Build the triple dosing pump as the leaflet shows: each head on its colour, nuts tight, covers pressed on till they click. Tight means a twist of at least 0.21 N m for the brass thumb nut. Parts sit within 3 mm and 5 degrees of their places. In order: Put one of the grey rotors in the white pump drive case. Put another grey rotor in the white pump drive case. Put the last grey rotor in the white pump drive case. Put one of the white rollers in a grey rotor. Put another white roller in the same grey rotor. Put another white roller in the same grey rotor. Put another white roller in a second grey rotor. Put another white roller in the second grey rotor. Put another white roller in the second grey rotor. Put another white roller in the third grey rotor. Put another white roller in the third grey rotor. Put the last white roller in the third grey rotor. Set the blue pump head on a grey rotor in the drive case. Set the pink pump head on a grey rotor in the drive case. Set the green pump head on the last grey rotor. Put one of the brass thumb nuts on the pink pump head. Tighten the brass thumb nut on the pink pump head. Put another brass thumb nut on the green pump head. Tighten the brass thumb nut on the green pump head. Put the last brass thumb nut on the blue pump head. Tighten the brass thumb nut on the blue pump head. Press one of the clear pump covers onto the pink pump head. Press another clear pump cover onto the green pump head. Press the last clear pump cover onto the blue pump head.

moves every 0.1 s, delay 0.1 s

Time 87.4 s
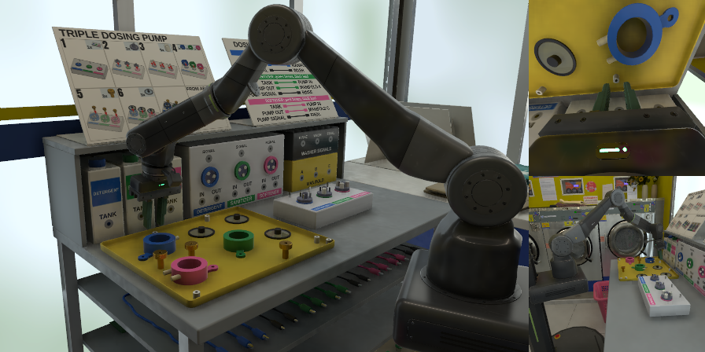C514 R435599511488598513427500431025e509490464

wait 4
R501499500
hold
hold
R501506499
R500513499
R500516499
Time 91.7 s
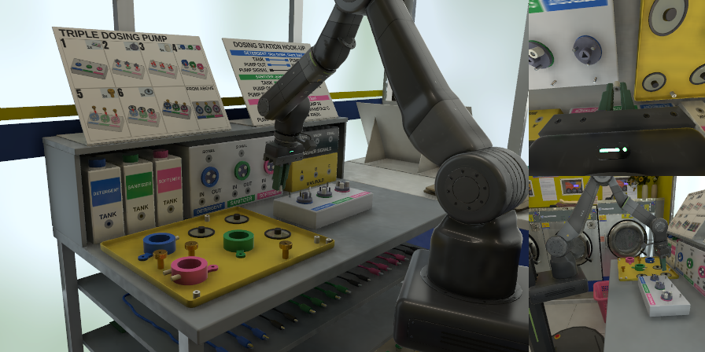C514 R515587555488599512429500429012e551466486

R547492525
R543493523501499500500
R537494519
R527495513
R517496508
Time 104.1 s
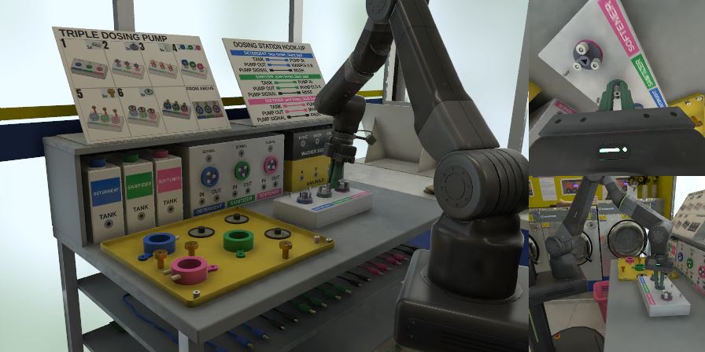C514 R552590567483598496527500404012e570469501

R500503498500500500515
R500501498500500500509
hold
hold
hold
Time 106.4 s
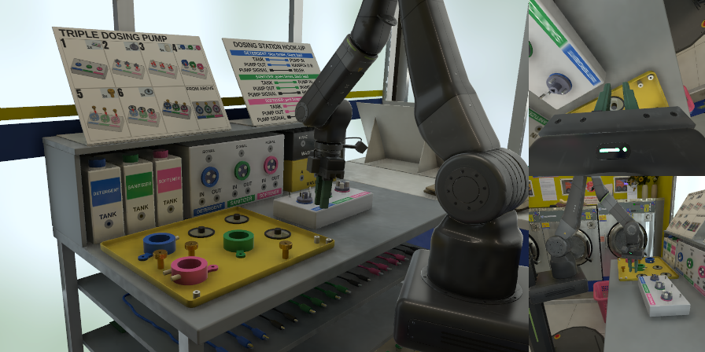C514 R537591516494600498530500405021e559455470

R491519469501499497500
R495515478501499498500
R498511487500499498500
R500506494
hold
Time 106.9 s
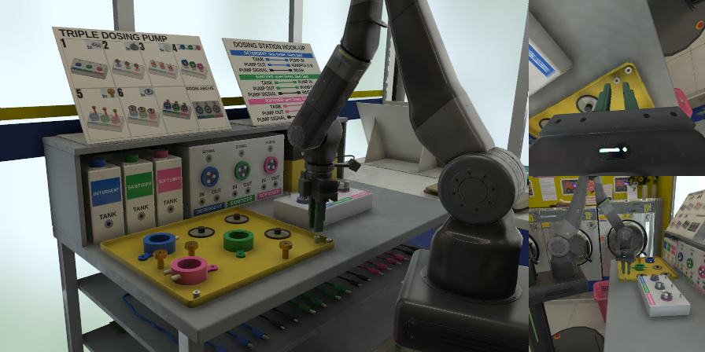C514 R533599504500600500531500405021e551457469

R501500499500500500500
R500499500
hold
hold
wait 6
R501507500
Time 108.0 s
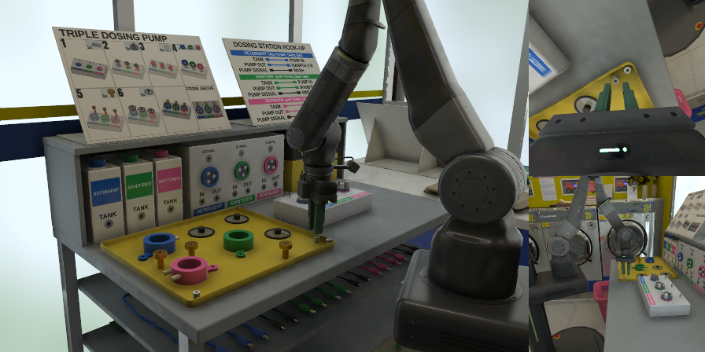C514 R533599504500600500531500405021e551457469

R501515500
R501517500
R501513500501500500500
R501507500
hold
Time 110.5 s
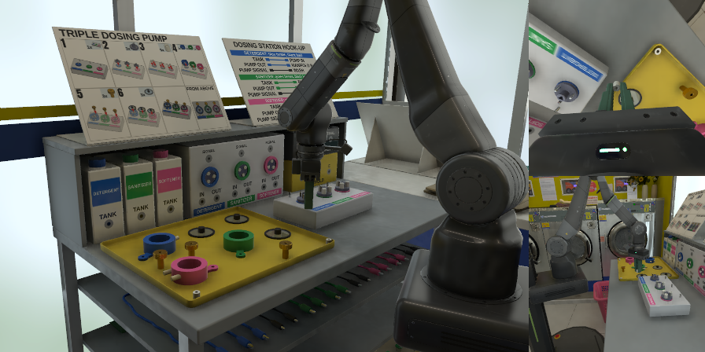C514 R530590526500600500487500401012e556458475

R496486532501519500500
R496486531500519500500
R496487531500519500500
R497489531500519500500
R497492530500519500500
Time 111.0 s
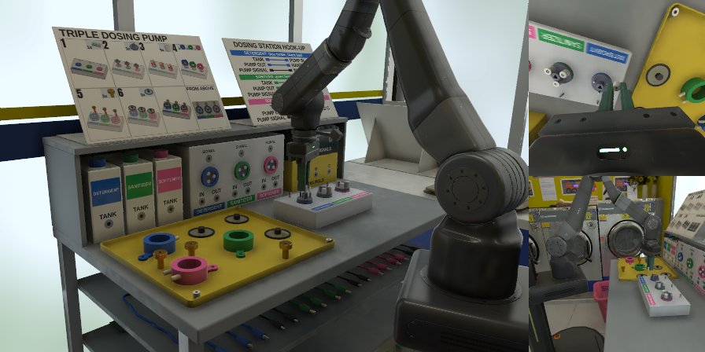C514 R528584543500600500453500412012e556461482

R497498524501519500500
R498503516501518500500
R500503507501511500500
R500500502500504500500
hold
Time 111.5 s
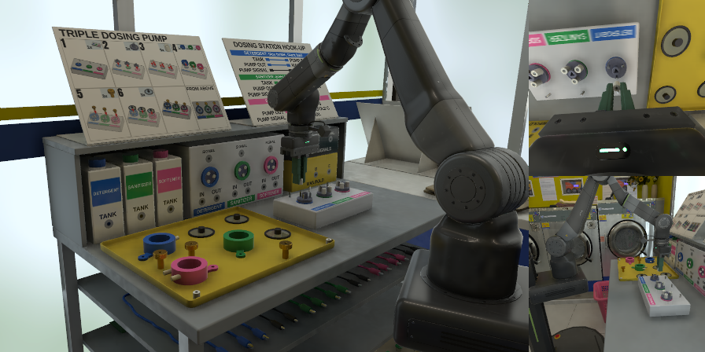C514 R527583555500600500428500430012e555465488

hold
R501500498
hold
hold
hold
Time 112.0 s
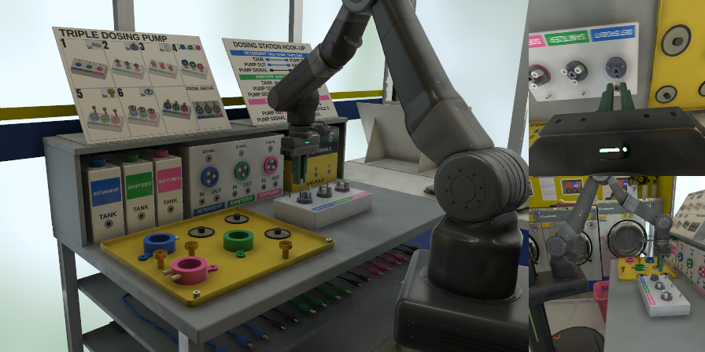C514 R527583555500600500428500430012e555465488

R500499499
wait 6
R501504497
R502509496
R502511497
R501509499
R500507499
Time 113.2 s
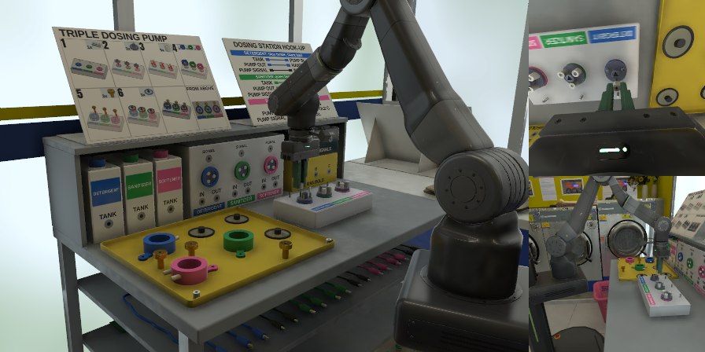C514 R527586554500600500428500430012e554467490

R500505498
hold
R501500499
hold
hold
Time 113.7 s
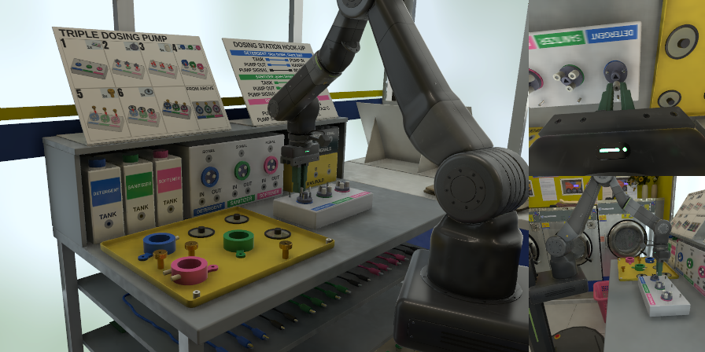C514 R527589554500600500428500430012e553468491

hold
R500503499
R500507499
R500507499
R501503498501500500514
R501500498501500500509
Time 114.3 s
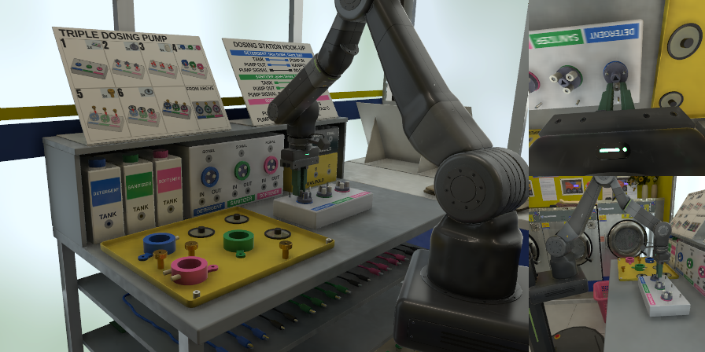C514 R527592554500600500428500430012e552469492

hold
hold
hold
hold
hold
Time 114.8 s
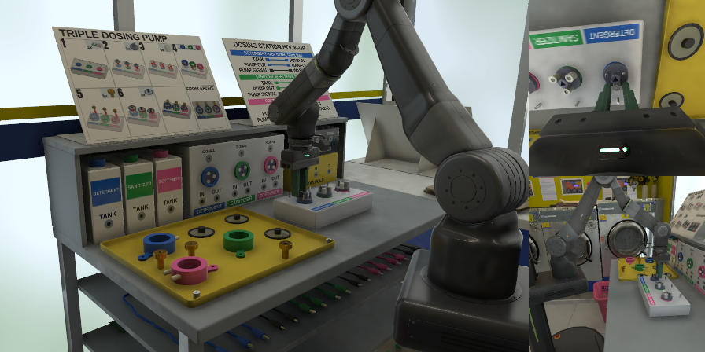C514 R527592554500600500428501430021e552469492

hold
R500491499
R500483498
R497481491500501501500
R493486483500502500500
R487493471500503500500
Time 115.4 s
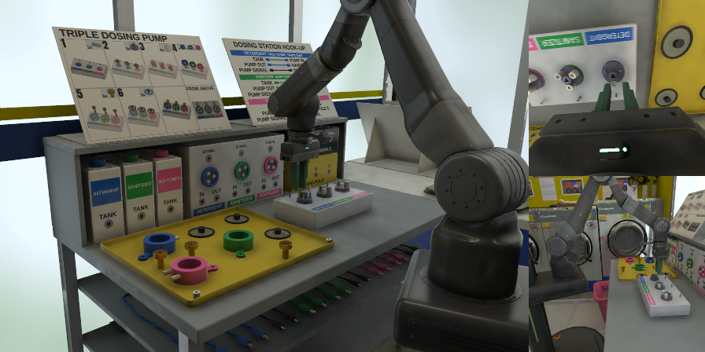C514 R526585551500600501427500431021e554465487

R481500460500504500500
R478504453500504500500
R477505451500503500500
R477504451500503500500
R478504451499504501500
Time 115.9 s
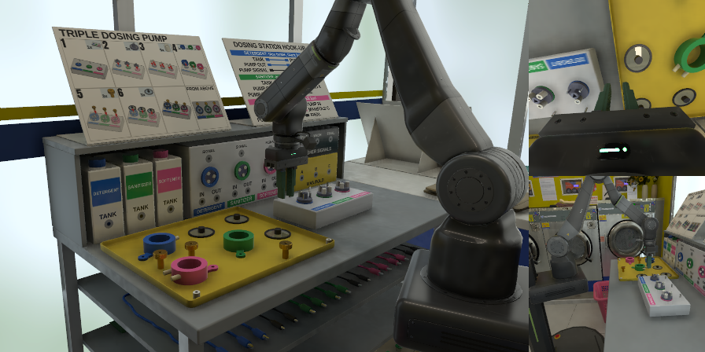C514 R515587530500600501423501436021e550461477

R478504451499504501500
R477504452500504500500
R477505451500504500500
R478505451499504500500
R478504452499504501500
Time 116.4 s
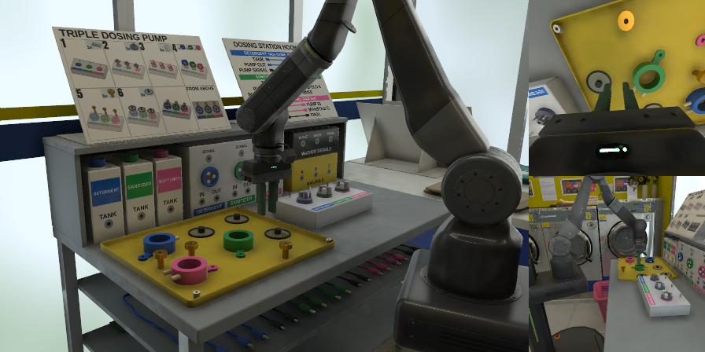C514 R501590502501600501418501443021e543459461

R477504452500503501500
R477505451500503500500
R478505451499504500500
R478505452499504501500
R477504452499504501500
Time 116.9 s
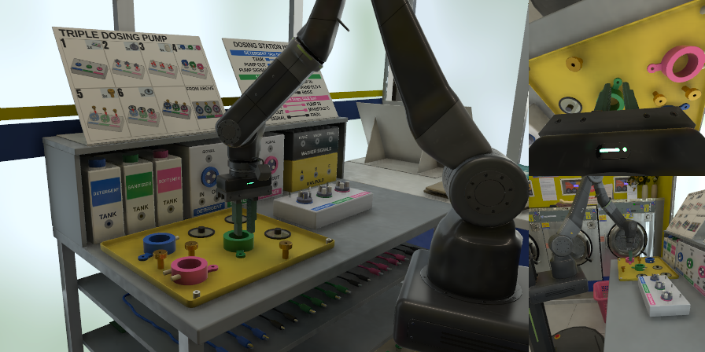C514 R490592478500600501415501448021e538459450

R477504452500504500500
R478505452500504500500
R478505452499503501500
R478505453499503501500
R480505458499504500500
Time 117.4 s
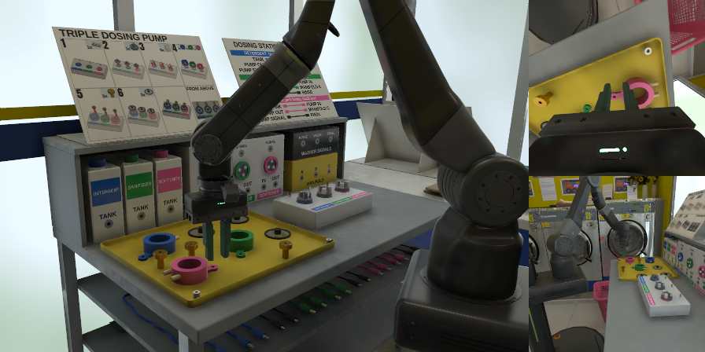C514 R477595453500600501411500454021e531462437

R484507465499504500500
R489508477500504501500
R494508486500503501500
R498504494499502500500
hold
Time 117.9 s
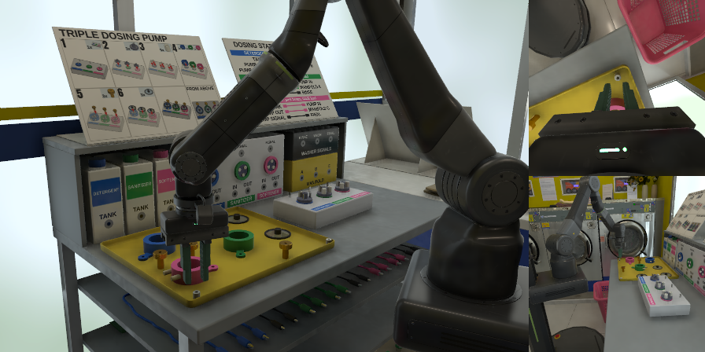C514 R470599439500600501408500460021e526467428

hold
hold
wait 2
R502499501
R502499502
hold
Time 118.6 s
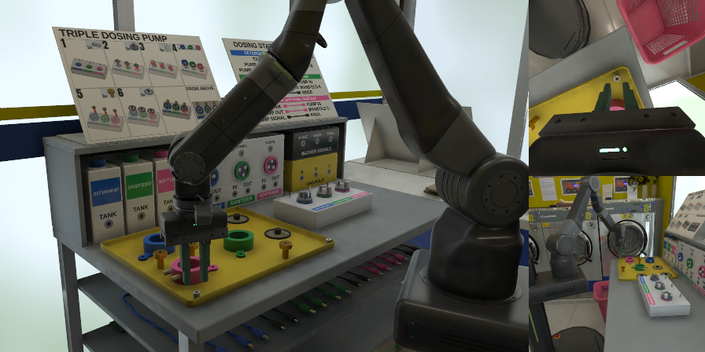C514 R471600439500600500408500460021e526467428

hold
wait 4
R501507497500496500500
R501514494500492501500
R501516495500493501500
R501513498
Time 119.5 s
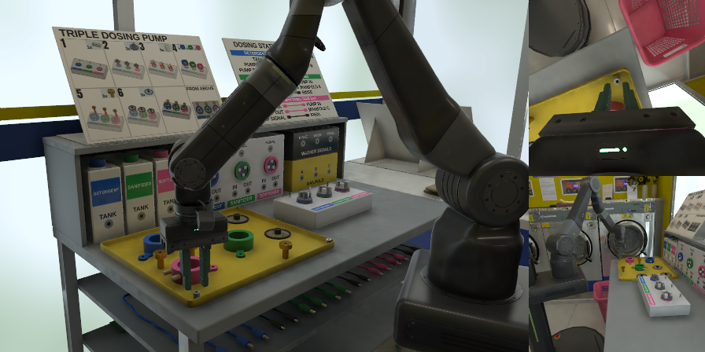C514 R471603438500600500411500455021e524469427

R502508500500499500500
hold
hold
R500498500500500500479
R500499501
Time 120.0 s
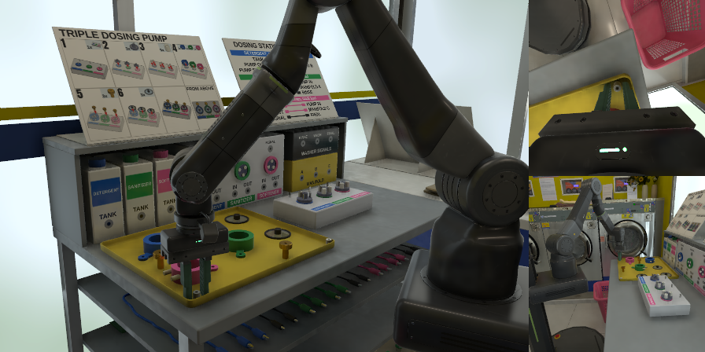C514 R471607437500600500412500452021e521471427

hold
hold
hold
hold
R502490500
R503482502500501500500
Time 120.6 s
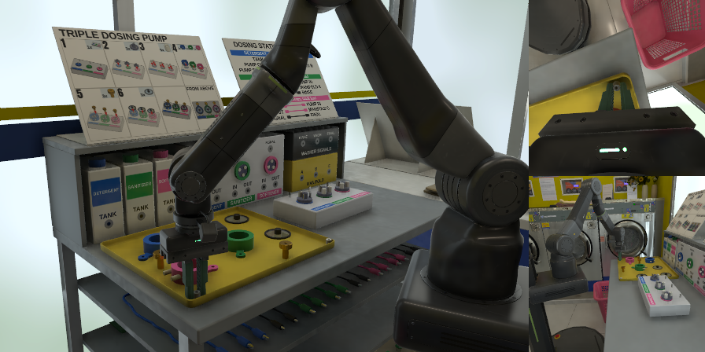C514 R471606437500600500412500452012e521471427

R507479510500506500500
R512482521500512500500
R519487533500516500500
R525491541500518500500
R528493546500519500500
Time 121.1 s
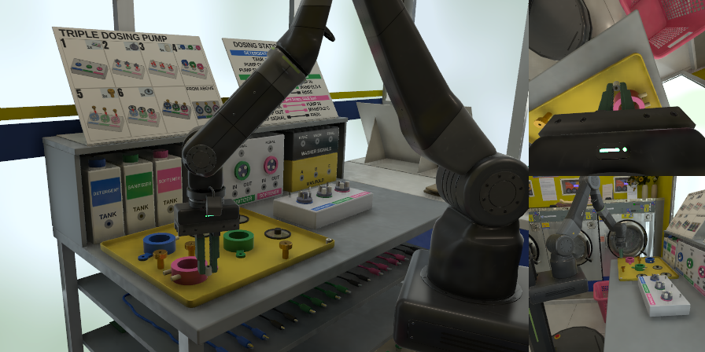C514 R478597450500600500404500473012e530463434

R528492547500519500500
R528493546501519500500
R527493546501519500500
R527493546501519500500
R528493546500519500500
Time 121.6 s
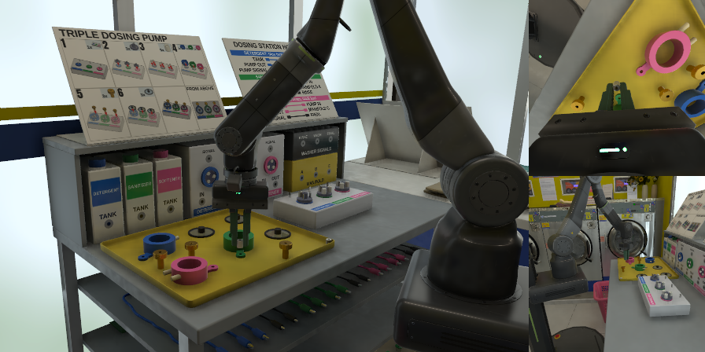C514 R492594475500600500400500508012e538459448

R528493546500519500500
R527493547501519499500
R527493546501519499500
R527493546501519500500
R527493546501519500500
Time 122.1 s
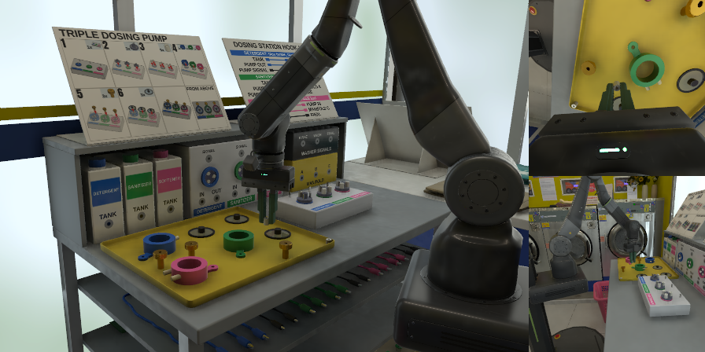C514 R505591497500600500408500539012e544457458

R527493546500519500500
R527493546500519500500
R527493546501519499500
R527493546501519499500
R527493545501519500500
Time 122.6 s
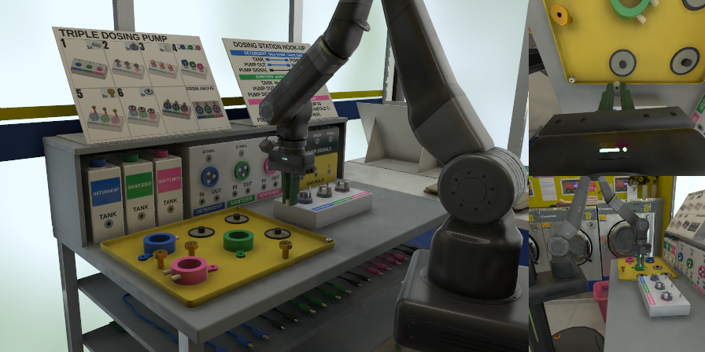C514 R521587525500600500430500571012e553458473

R527493545501519500500
R527493545500519499500
R525494541500519499500
R521495535501519500500
R515495525501519500500
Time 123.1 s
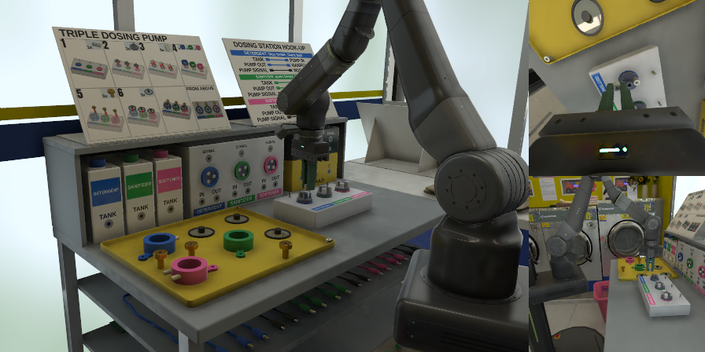C514 R534584547500600500459500591012e559461484

R510496516500518500500
R505498507500511500500
hold
R501499498501500500500
hold
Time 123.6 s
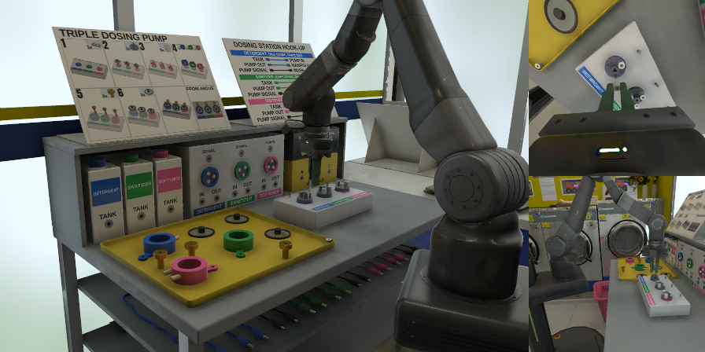C514 R537583552500600500475500597012e560462487

R500499499
hold
hold
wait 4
R500499497
hold
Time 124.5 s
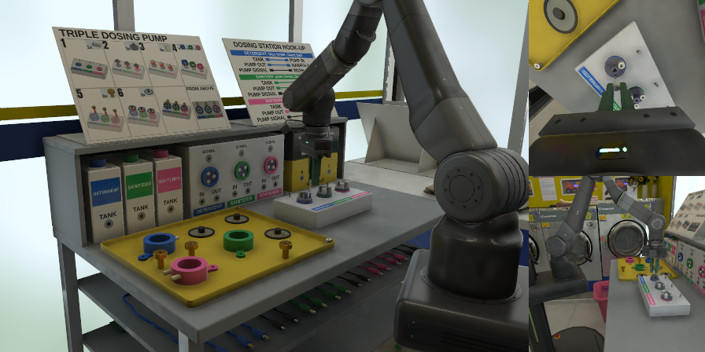C514 R537583552500600500475500597012e560462487

hold
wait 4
R499505498
R498510498
R498511498
R499509498
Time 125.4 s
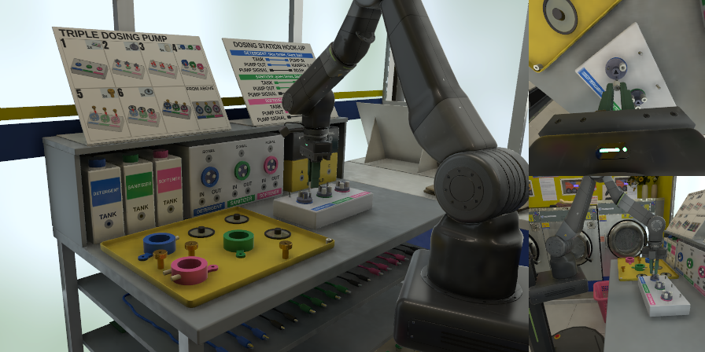C514 R536586551500600500475500597012e558464488

R500507499
R500505499
hold
hold
hold
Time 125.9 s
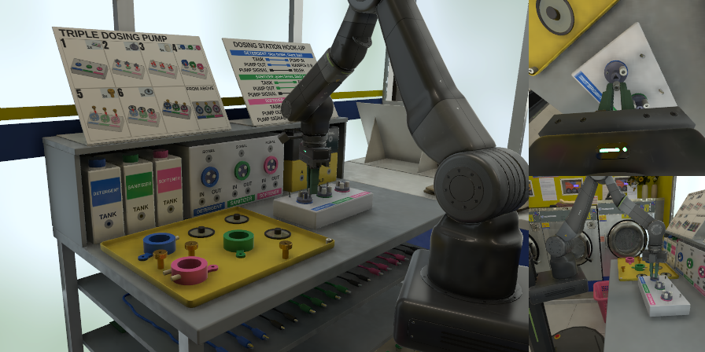C514 R536589551500600500475500597012e557465489

R501503499
R501507499
R501507499
R500504499500500500514
R500501498500500500509
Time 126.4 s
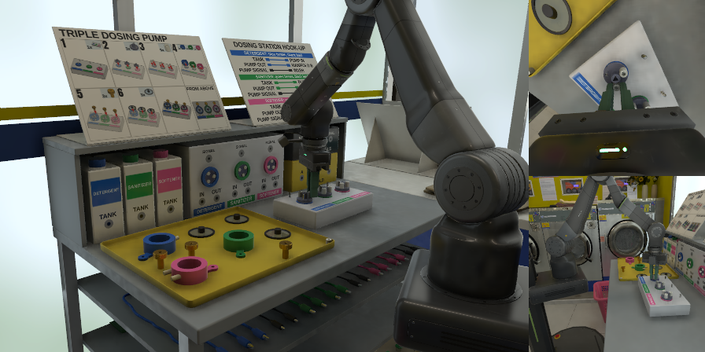C514 R536592551500600500475500597012e557466490

hold
hold
hold
hold
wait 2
R501491499
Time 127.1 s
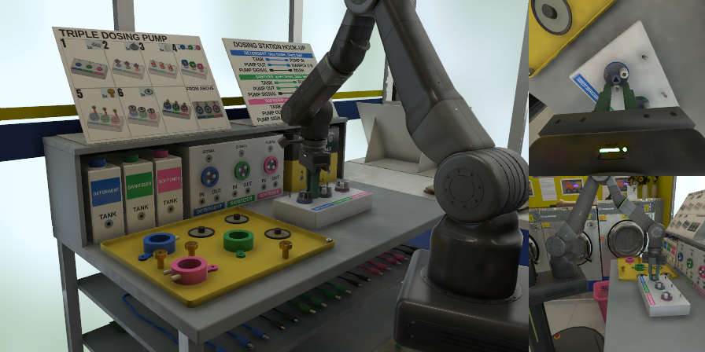C514 R536592551500600500475500597021e556466491

R501483498
R501481493500499500500
R501485485500497500496
R502492473500495500500
R503499461500494500500
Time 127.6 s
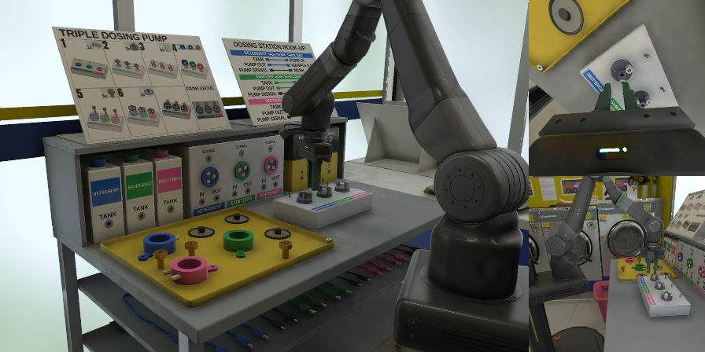C514 R536585545500600500471500596021e559461484

R504504453500493500500
R504506450500493500500
R505507450500493500500
R505510451500493500500
R504514452499493500500
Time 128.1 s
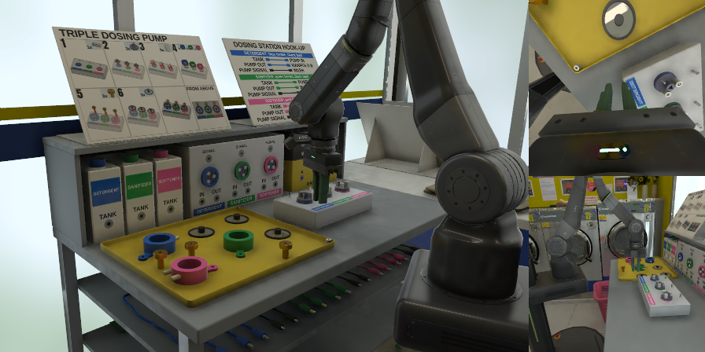C514 R538588523500600501460500592017e561455473

R504517454499493500500
R504518461500493500500
R503518470500493501500
R502515480499494501500
R501511488499494500500
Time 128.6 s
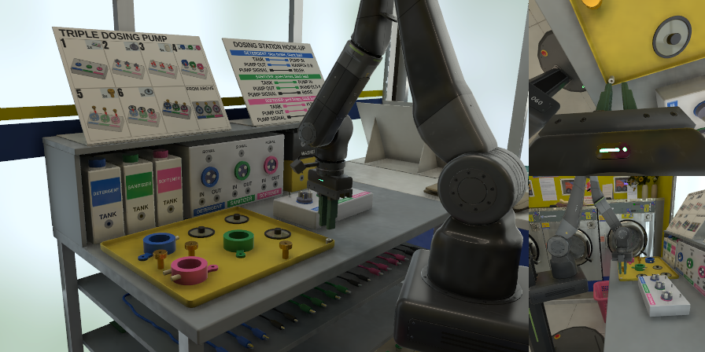C514 R540597502500600500449500586017e557454467

R501505494500496500500
hold
hold
hold
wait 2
R500500500
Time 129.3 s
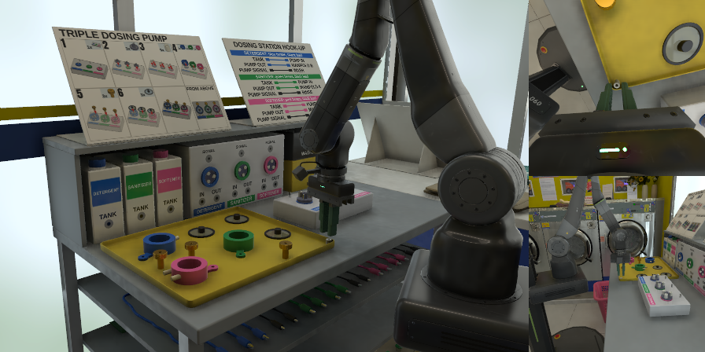C514 R540599500500600500445500584017e554455467

hold
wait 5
R501505499
R502509499
R501509500
R501506500
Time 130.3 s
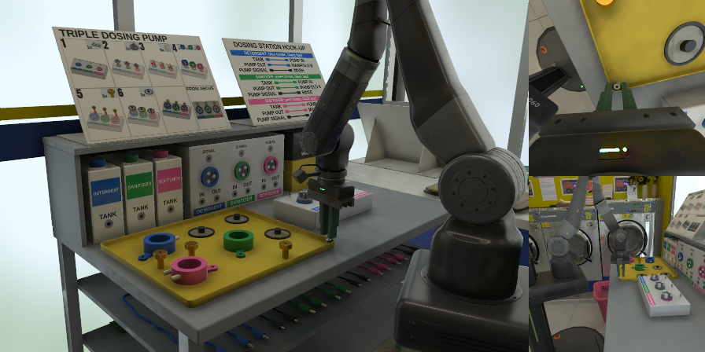C514 R540602501500600500445500584017e552457469

R501505499
R501504499
R500502499
hold
hold
R500501500
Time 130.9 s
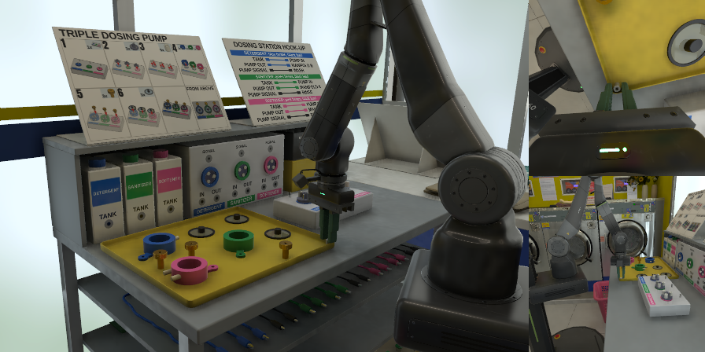C514 R540604501500600500445500584017e551458470

R500500500500500500483
hold
hold
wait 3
R500492499
R500483501500499500500
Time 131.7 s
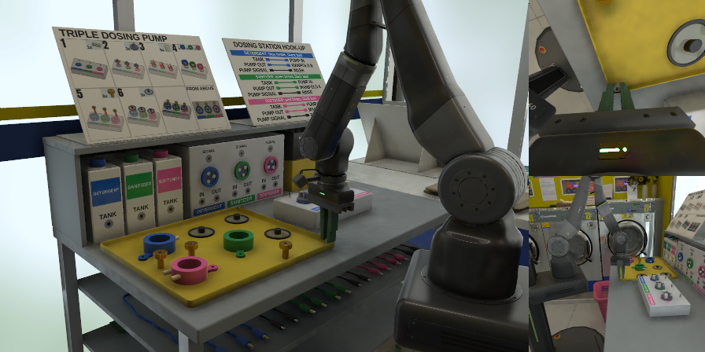C514 R540604501500600500445500584012e551458470

R499478509500495500500
R496478519500490500500
R493479532500486500500
R491482542500484500500
R490483547500483500500
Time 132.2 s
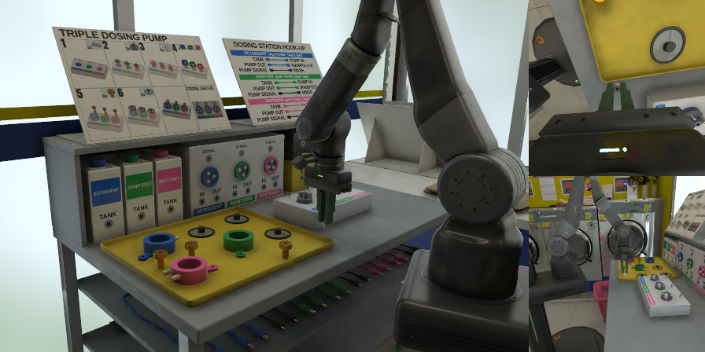C514 R538592511500600500432500574012e559454469

R489483547500483500500
R489483547501484500500
R490484546501484500500
R491485541501483500500
R492487535500483500500
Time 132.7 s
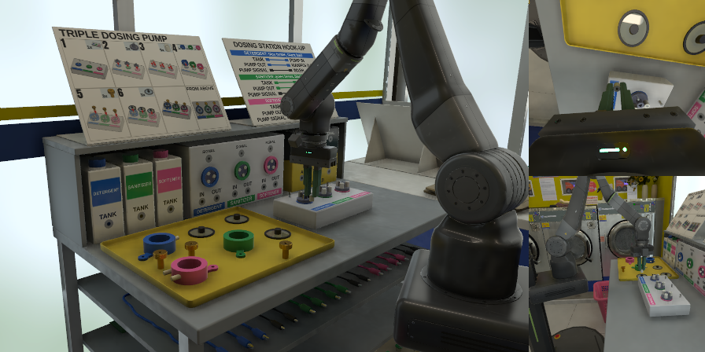C514 R533585534500600500415500552012e559458477

R494490525500483500500
R497494515501485500500
R499496506501490500500
hold
R500499499
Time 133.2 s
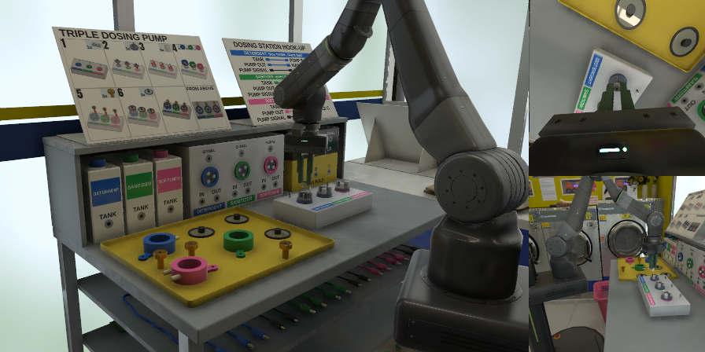C514 R530580546500600500404500527012e558461482

hold
hold
hold
hold
R501499498
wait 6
R500504498
R499510497
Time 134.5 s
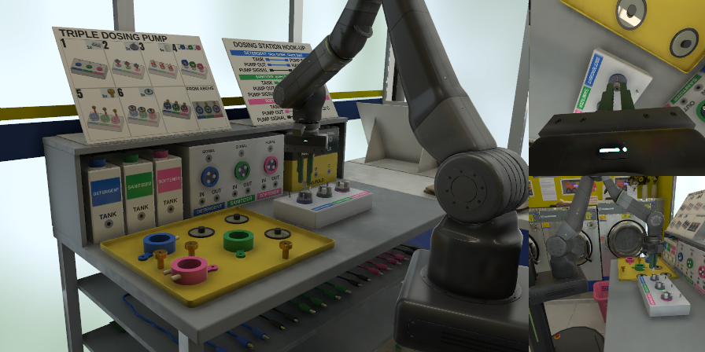C514 R530580546500600500404500526012e558461482

R499511498
R500509498
R501507499
R501505499
R501502499
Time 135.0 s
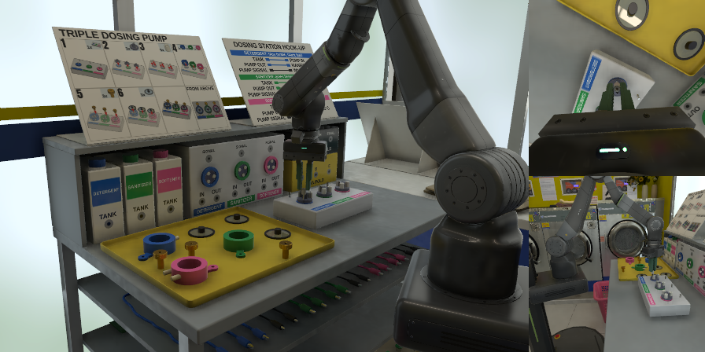C514 R529585546500600500404500526012e556462484

hold
hold
hold
R500504499
R500507499
R500507499
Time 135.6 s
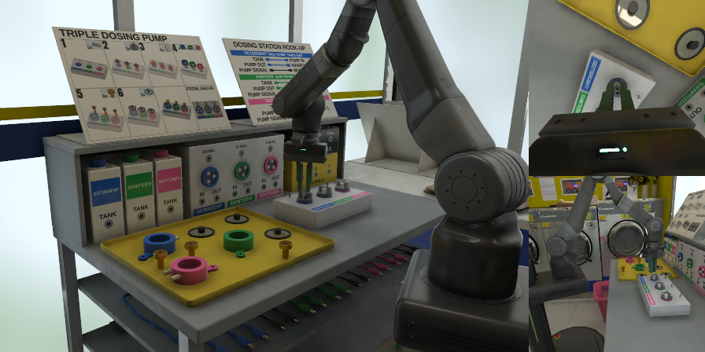C514 R529588546500600500404500526012e555464485

R501503498500500500514
R501500498500500500509
hold
hold
hold
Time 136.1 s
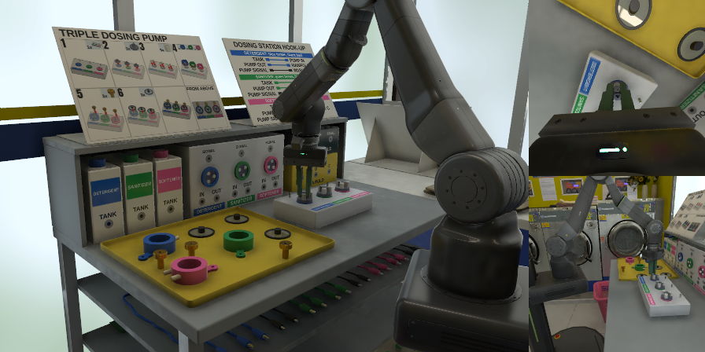C514 R530589546500600500404500526013e555464486

hold
hold
hold
R500491499
R497482497501500500540
R489482491501499500540
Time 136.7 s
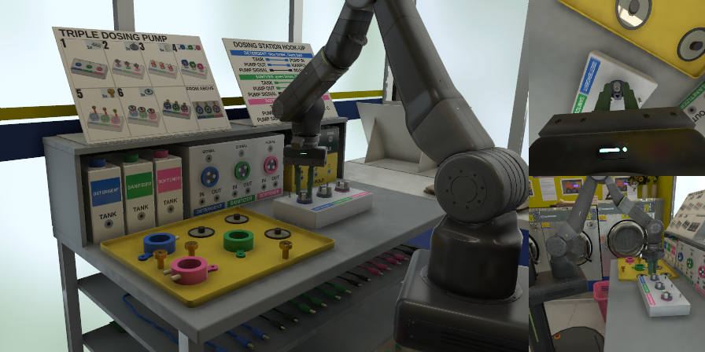C514 R529588546500600500404500526021e555463485

R479489485500498500540
R467498479500497500540
R459504473500497500540
R454507469500497500531
R454507469500497501500
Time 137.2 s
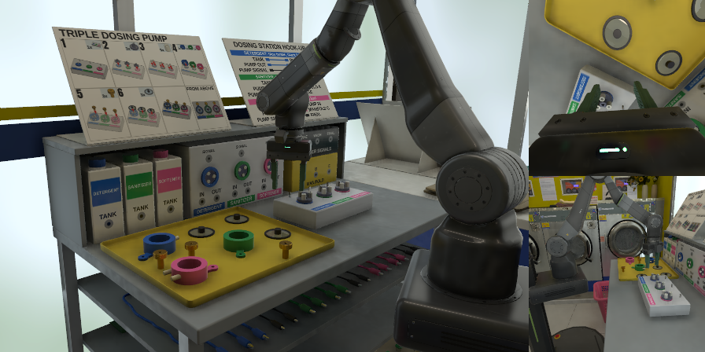C514 R516584537501600500403500523061e550462479

R454507470500497501500
R454507470500497501500
R453507470499497500500
R453507470499497500500
R454508470500496501500
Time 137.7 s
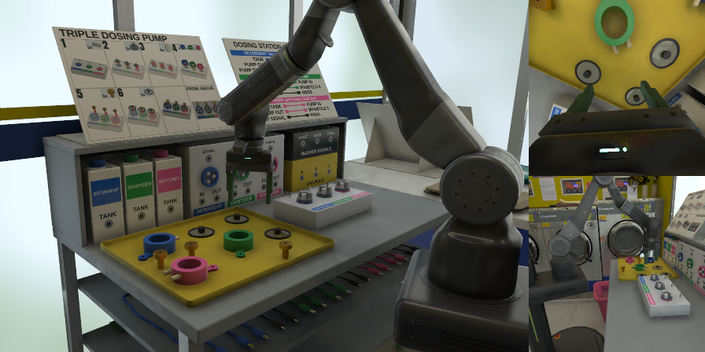C514 R491588522501600500402500518086e537466472

R454508469500496501500
R454507470500497501500
R454507470500497500500
R454507470500497500500
R455507471500497501500
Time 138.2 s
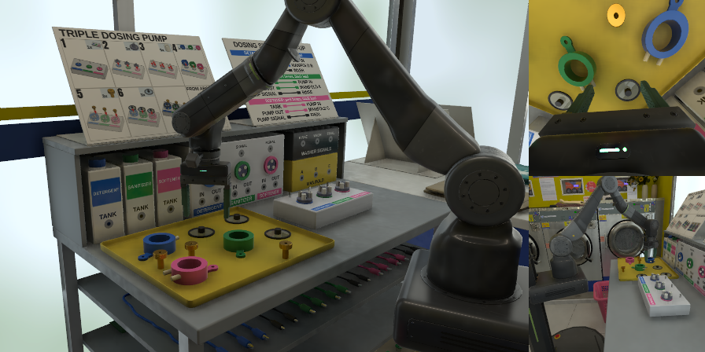C514 R463593504501600500401501511086e520476462

R459507474500497501500
R465505477499497501500
R474504483499496501500
R484502489
R493500495500498500500
